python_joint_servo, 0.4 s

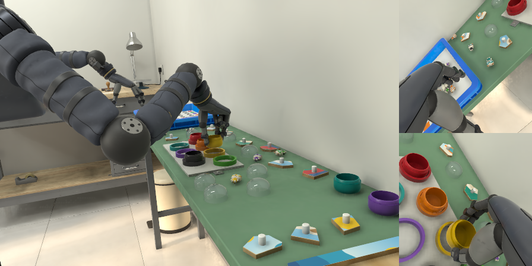R joints 35 39 -34 106 41 -76 18, 567 -200 61, 0 0 -100, 94 34 0, 47, tips 15 15 125, 24 76 126, 7 77 125, -10 42 56, -22 42 51. L joints 68 82 -74 122 73 -52 19, 470 310 135, 0 0 -100, -91 42 0, 96, tips 15 12 123, 21 -106 124, 4 -106 125, -13 -107 122, -28 -104 102. Torso joints 666. Base. Camera 63 -1027 301, 47 85 -22, 86 -50 -8
right.servo_j([0.606, 0.673, -0.591, 1.843, 0.713, -1.320, 0.318])
right.gripper.move(0.047)
right.move_thumb(0.015, 0.015, 0.125)
right.move_index(0.024, 0.076, 0.126)
right.move_middle(0.007, 0.077, 0.125)
right.move_ring(-0.010, 0.042, 0.056)
right.move_little(-0.022, 0.042, 0.051)
left.servo_j([1.191, 1.437, -1.287, 2.138, 1.274, -0.899, 0.336])
left.gripper.move(0.096)
left.move_thumb(0.015, 0.012, 0.123)
left.move_index(0.021, -0.106, 0.124)
left.move_middle(0.004, -0.106, 0.125)
left.move_ring(-0.013, -0.107, 0.122)
left.move_little(-0.028, -0.104, 0.102)
torso.move(0.666)
base.move(0.000, 0.000, 0.000)

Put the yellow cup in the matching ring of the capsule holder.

right.servo_j([0.602, 0.669, -0.594, 1.840, 0.707, -1.314, 0.319])
right.gripper.move(0.032)
right.move_thumb(0.016, 0.030, 0.122)
right.move_index(0.023, 0.068, 0.125)
right.move_middle(0.006, 0.069, 0.123)
right.move_ring(-0.010, 0.042, 0.057)
right.move_little(-0.021, 0.041, 0.052)
